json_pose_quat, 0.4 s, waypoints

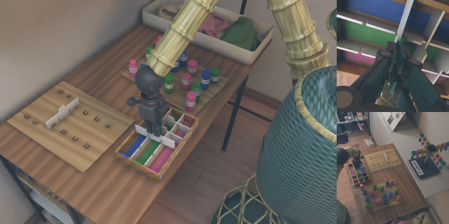R 574 34 904, -8 1 -100, -24 -97 1, 3. Camera 362 663 1726, 17 -65 -74, -96 -29 3
{"arm": {"position": [0.574, 0.034, 0.904], "rotation": [0.002, -0.992, 0.123, 0.040], "gripper": 0.003}}

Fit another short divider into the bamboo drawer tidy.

{"arm": {"position": [0.574, 0.034, 0.900], "rotation": [0.000, -0.992, 0.124, 0.015], "gripper": 0.000}}
